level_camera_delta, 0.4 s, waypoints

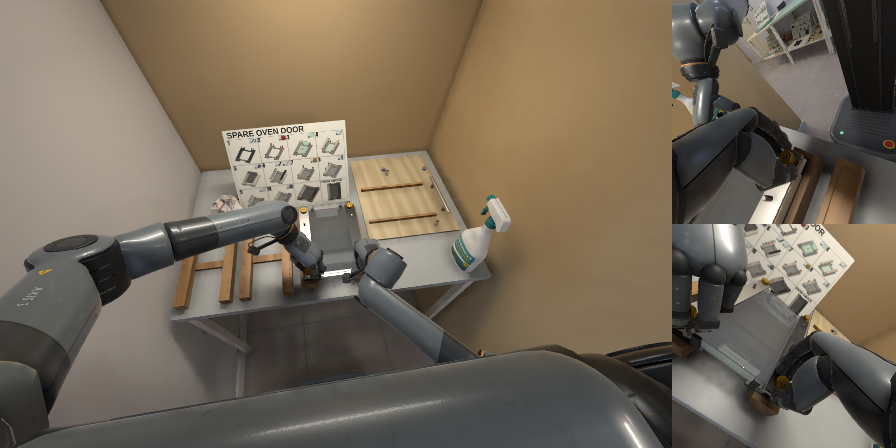R 80 710 348, 1 100 0, -16 0 99, 24, tips 16 26 124, 25 67 125, 6 67 125, -13 41 66. L -85 710 326, -1 100 0, -90 -1 44, 22, tips 17 -28 124, 25 -67 125, 6 -66 125, -13 -41 65. Base. Camera 760, 0 82 57, 100 0 0

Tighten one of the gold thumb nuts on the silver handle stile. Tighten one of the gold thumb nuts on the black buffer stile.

R501500499499425501499t500500499i500500500m500500499r500500500 L500501499500424499499t500500500i500501500m500501500r500501502 B500500500
